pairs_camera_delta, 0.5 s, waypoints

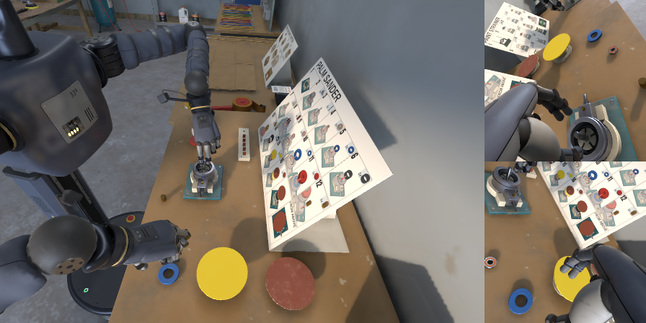R -169 194 507, -6 71 70, 78 -40 47, 60, tips 15 9 124, 24 84 126, 6 84 125, -10 40 66, -22 39 59. L -126 -18 773, -5 72 70, -30 -67 67, 45, tips 15 -17 124, 24 -76 126, 6 -77 126, -10 -40 65, -21 -39 59. Base. Camera 656, 6 -71 -70

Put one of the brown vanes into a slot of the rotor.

R: position x=+0 y=+0 z=+0 rotation rx=+0.1 ry=-0.1 rz=+0.0 thumb thumb_x=+0 thumb_y=+0 thumb_z=+0 index index_x=+0 index_y=+0 index_z=+0 middle middle_x=+0 middle_y=+0 middle_z=+0 ring ring_x=+0 ring_y=+0 ring_z=+0 little little_x=+0 little_y=+0 little_z=-1 | L: position x=+0 y=+0 z=+0 rotation rx=+0.0 ry=-0.1 rz=+0.1 grip=+18 thumb thumb_x=+0 thumb_y=+26 thumb_z=-1 index index_x=-8 index_y=-27 index_z=-2 middle middle_x=-1 middle_y=+33 middle_z=-40 ring ring_x=+0 ring_y=+0 ring_z=+1 little little_x=+0 little_y=+0 little_z=+0 | base forward=+0 left=+0 turn_left=+0.0
